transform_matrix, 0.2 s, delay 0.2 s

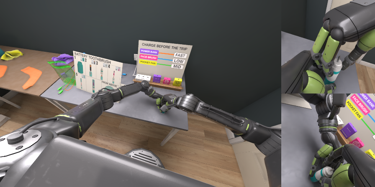R 444 -51 75, 1 2 -100, 85 52 1, 20, tips 15 28 125, 24 61 126, 6 63 125, -10 43 56, -22 42 51. L 445 -53 23, -66 -39 -64, -51 86 0, 17, tips 15 -28 124, 24 -59 125, 6 -62 125, -10 -43 56, -22 -42 50. Base. Camera 96 20 619, 59 17 -79, 27 -96 0
right matrix: -0.522 0.853 0.007 0.444 0.853 0.521 0.016 -0.051 0.010 0.014 -1.000 0.075; gripper: 0.020; thumb: 0.015 0.028 0.125; index: 0.024 0.061 0.126; middle: 0.006 0.063 0.125; ring: -0.010 0.043 0.056; little: -0.022 0.042 0.051
left matrix: -0.553 -0.508 -0.661 0.445 -0.328 0.861 -0.388 -0.053 0.766 0.002 -0.642 0.023; gripper: 0.017; thumb: 0.015 -0.028 0.124; index: 0.024 -0.059 0.125; middle: 0.006 -0.062 0.125; ring: -0.010 -0.043 0.056; little: -0.022 -0.042 0.050
base: 0.000 0.000 0.000

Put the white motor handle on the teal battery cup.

right matrix: -0.602 0.799 0.003 0.444 0.799 0.602 0.019 -0.051 0.013 0.014 -1.000 0.075; gripper: 0.038; thumb: 0.015 0.019 0.125; index: 0.024 0.074 0.125; middle: 0.006 0.072 0.125; ring: -0.010 0.041 0.061; little: -0.021 0.041 0.054
left matrix: -0.552 -0.509 -0.661 0.445 -0.327 0.861 -0.390 -0.054 0.767 0.001 -0.642 0.022; gripper: 0.003; thumb: 0.016 -0.046 0.119; index: 0.022 -0.050 0.121; middle: 0.006 -0.054 0.122; little: -0.021 -0.041 0.051
